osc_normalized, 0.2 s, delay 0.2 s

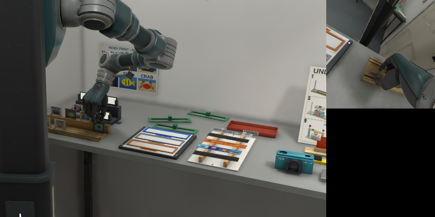R 461 -125 55, 5 -1 -100, -86 51 -5, 13, tips 15 27 124, 16 67 126, 6 43 75, -10 40 66, -21 39 60. Base. Camera -1188 -323 651, 95 -2 -31, -1 -100 4

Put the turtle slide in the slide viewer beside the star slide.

[0.001, -0.001, -0.003, 0.000, 0.000, 0.000, 0.74, -0.001, 0.007, -0.002, -0.003, -0.007, -0.003, 0.000, 0.000, 0.000, 0.000, 0.000, 0.000, 0.000, 0.000, 0.000, 0.000, 0.000, 0.000]
